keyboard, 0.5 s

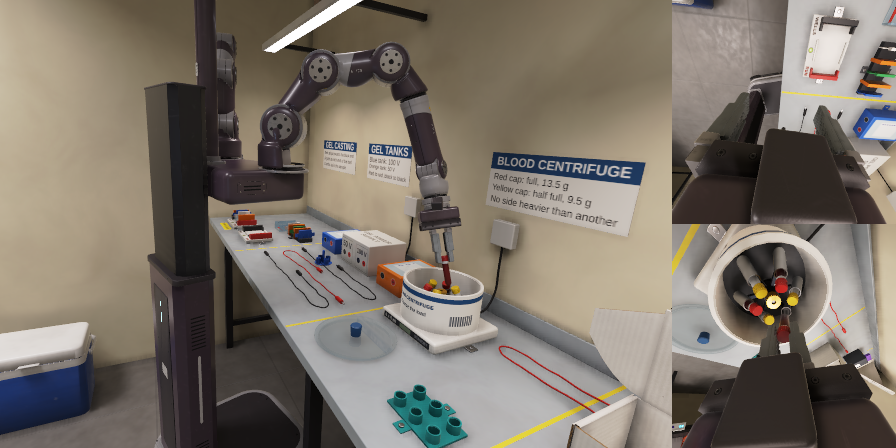R 286 277 868, 18 95 -27, 98 -20 -3, 18. L -439 169 1506, 0 100 -1, 93 0 36, 94. Base. Camera 464, 1 23 97, 100 -5 0

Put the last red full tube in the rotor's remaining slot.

R> d4 f22 s8 x5
